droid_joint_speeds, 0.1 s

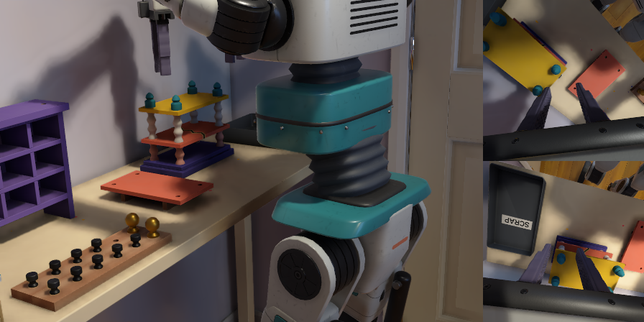R joints 132 37 -126 97 -59 79 32, 466 -210 276, 0 0 -100, -25 97 0, 52. L joints 113 10 -102 75 114 -89 -58, 492 22 275, -1 0 -100, -87 49 1, 52. Torso joints 395. Base. Camera -673 1049 510, 64 -71 -29, -75 -66 -4

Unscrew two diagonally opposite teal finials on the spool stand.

[-0.06, -0.20, -0.07, -0.27, 0.09, -0.07, 1.73, 0.60, -0.18, -0.18, 0.08, -0.45, -0.15, -0.07, -1.61, 0.60, -0.005, 0.000, 0.000, 0.00]
